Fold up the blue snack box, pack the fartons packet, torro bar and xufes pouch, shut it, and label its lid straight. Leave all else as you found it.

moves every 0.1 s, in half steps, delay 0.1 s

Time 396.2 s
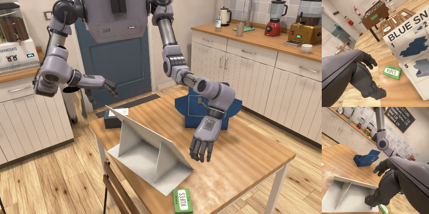C530 R434609463524597511588474540070t515505624i524589625m505589625r485589622l463588609e360610501 L527645416500600501565499576070t515496625i524411625m505411625r485410622l464414609e511595505

B524510417
B523510420
B522510424
B520510428
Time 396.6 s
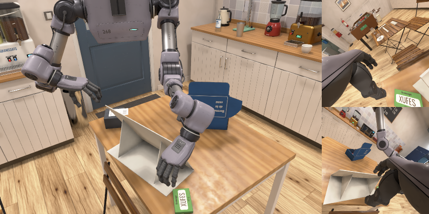C530 R419609459526597504595474517070t515505624i524589625m505589625r485589622l463588609e357610514 L499645392500600501581499559070t515496625i524411625m505411625r485410622l464414609e504595482

B519509433
B517508440
B515507448
B512506455
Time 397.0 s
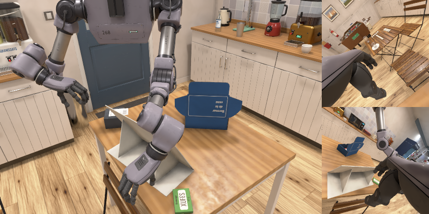C530 R407609459526597499597474499070t515505624i524589625m505589625r485589622l463588609e357610525 L473645377500600500591499542070t515496625i524411625m505411625r485410622l464414609e495595465

B510505464
B508504472
B505502482
B502501491
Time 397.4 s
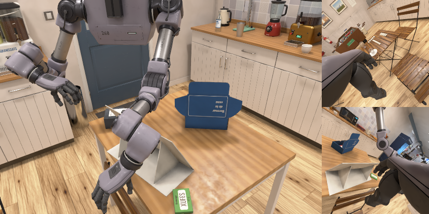C530 R401609460526597497596474488070t515505624i524589625m505589625r485589622l463588609e358610531 L457645372500600500595499532070t515496625i524411625m505411625r485410622l464414609e488595456

hold
hold
hold
hold
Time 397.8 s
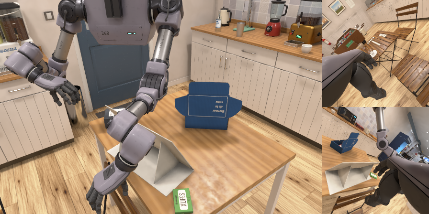C530 R400609460526597496596474487070t515505624i524589625m505589625r485589622l463588609e358610532 L454645371500600500595500530070t515496625i524411625m505411625r485410622l464414609e487595455

hold
L534520515500504500500t500503500i500497500m500497500r500497500l499494499
L570540529500506500500t500506500i501493500m500493500r499493500l498491498
L592554540500508500500t500509500i501491500m500490500r499490500l498490497
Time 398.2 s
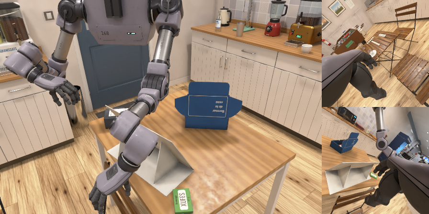C530 R399609460525597496596474487070t515505624i524589625m505589625r485589622l463588609e358610532 L458648373500600500596500529073t515497625i524409625m505409625r485409622l463410609e489596456

L587552537500508500500t500510499i501490500m500490500r499491500l498492496
L586552535500508500500m500493500r499494500l499494497
L586552535500508500500
L585550538500508500500l500499500
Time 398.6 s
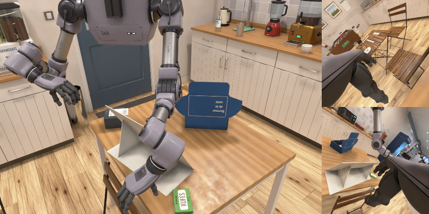C530 R400609460526597496596474487070t515505624i524589625m505589625r485589622l463588609e358610532 L477659381500600500597500523095t515508624i526398625m505398625r484399622l461401605e502604462

L584550542502508500500r500499500
L581550549502510501500
L579550555500512502500
L574548561500512500500
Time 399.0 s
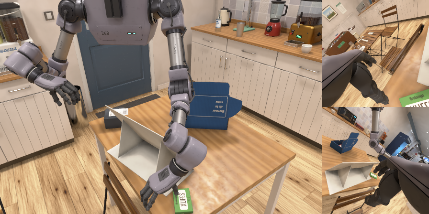C530 R400609460526597496596474487070t515505624i524589625m505589625r485589622l463588609e358610532 L494669390500600500599500516096t515509624i526398625m505398625r484398622l461401605e515608469

L570546564500512500500
L569546568500514500500
L567542564500512500500
L541528542502508500500
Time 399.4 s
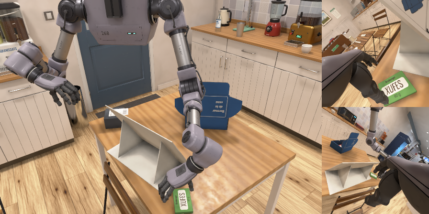C530 R400609460526597496596474487070t515505624i524589625m505589625r485589622l463588609e358610532 L508678403500600500600500507096t515509624i526398625m505398625r484398622l461401605e527611478

hold
L500500498
hold
L502504501500500500500
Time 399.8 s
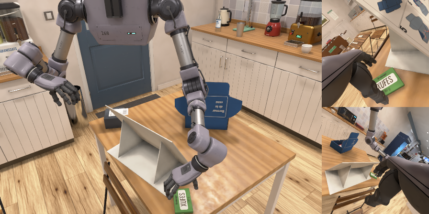C530 R400609460525597496596474487070t515505624i524589625m505589625r485589622l463588609e358610532 L512681407500600500600500505096t515509624i526398625m505398625r484398622l461401605e531611481

L498530500
L498558499
L498572499
L500570498
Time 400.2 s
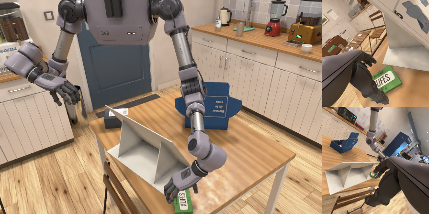C530 R400609460525597496596474487070t515505624i524589625m505589625r485589622l463588609e358610532 L512689407500600501600500505096t515509624i526398625m505398625r484398622l461401605e529611479

L500544500
hold
hold
Lt500496501i500502500m500502500r500502500l500501500
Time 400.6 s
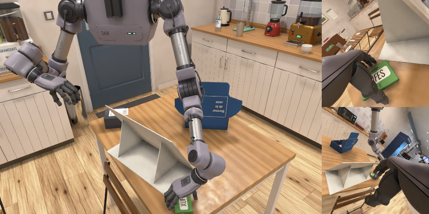C530 R400609460525597496596474487070t515505624i524589625m505589625r485589622l463588609e358610532 L512696407500600500600500505096t515509624i526398625m505398625r484398622l461401605e525609473

Lt500492501i499506500m500505500r500505500l501503502
Ll500502501
Lt500495500i500505500m500505500r500505500l500499500
Lt500497500i500505500m500505500r500505500l500501500
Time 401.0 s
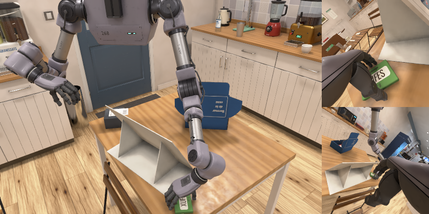C530 R400609460526597496596474487070t515505624i524589625m505589625r485589622l463588609e358610532 L512696407500600500600500505083t515501625i525404625m505402625r485402622l461403606e525609473

Lt500496500i500505500m500505500r500505500l501503501
Lt500496500i500505500m500505500r500505500l501504502
Lt500496500i500505500m500505500r500505500l501504502
Lt500496500i500505500m500505500r500505500l501505502
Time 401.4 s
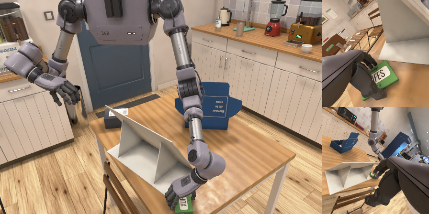C530 R400609460526597496596474487070t515505624i524589625m505589625r485589622l463588609e358610532 L512696407500600500600500505073t515497625i524410625m505408625r485408622l462408608e525609473

Lt500496500i500505500m500505500r500505500l501504501
Lt500501500i500505500m500505500r500505500l501504501
Li500501500m500505500r500505500l501504500
Lt500497500i500501500m500500499r500505500l501503499
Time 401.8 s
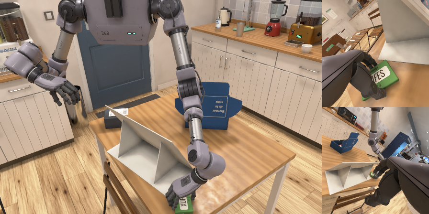C530 R400609460526597496596474487070t515505624i524589625m505589625r485589622l463588609e358610532 L512696407500600500600500505068t515497625i524414625m505414625r486414622l464415610e525609473

Lt500488500i500503500m500499500l500502499
Lt501481500i499507500m500501500r500501500
Lt500480499i499509500m500504500
Li499510500m500506500
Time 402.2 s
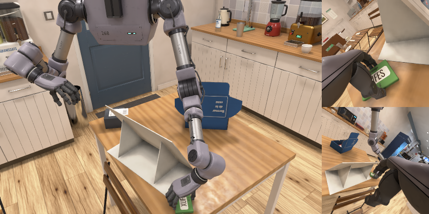C530 R400609460526597496596474487070t515505624i524589625m505589625r485589622l463588609e358610532 L512696407500600500600500505066t515495625i524414625m505413625r486414622l465419610e525609473

Ll500501500
hold
Lt501482499m500505499
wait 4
L500500502
hold
hold
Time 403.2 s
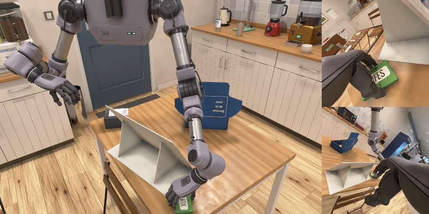C530 R400609460526597496596474487070t515505624i524589625m505589625r485589622l463588609e358610532 L512696407500600500600500505065t515494625i524414626m505414625r486414622l465419610e525609473

hold
L515460492
L531420482
L552404469
L565412462
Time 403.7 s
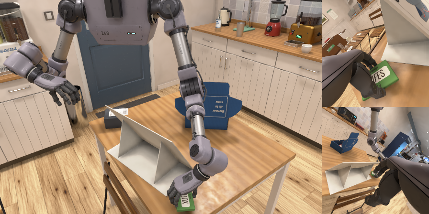C530 R400609461526597496596474487070t515505624i524589625m505589625r485589622l463588609e358610532 L515689406500600500600500505065t515494625i524414626m505414625r486414622l465419610e529609476

L574418456
L578422455
L574424456
L574424456
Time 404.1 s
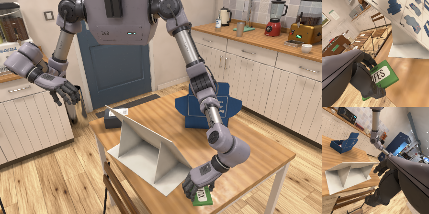C530 R400609460526597496596474487070t515505624i524589625m505589625r485589622l463588609e358610532 L529671397500600500600500505065t515494625i524414626m505414625r486414622l465419610e539603471

L576422455
L572428458
L545454473
L516482490
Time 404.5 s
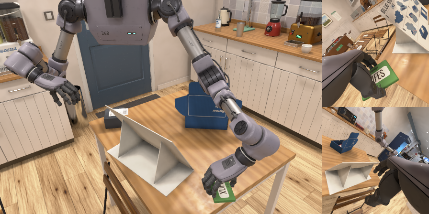C530 R400609460526597496596474487070t515505624i524589625m505589625r485589622l463588609e358610532 L544656388500600500600500505065t515494625i524414626m505414625r486414622l465419610e546592461

hold
hold
B500500501
B496501506
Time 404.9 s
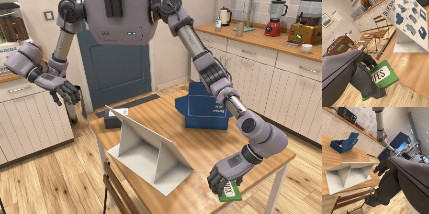C530 R400609460526597496596474487070t515505624i524589625m505589625r485589622l463588609e358610532 L546654387500600500600500505065t515494625i524414626m505414625r486414622l465419610e546590459

B490503516
B482505529
B475507542
B469508552
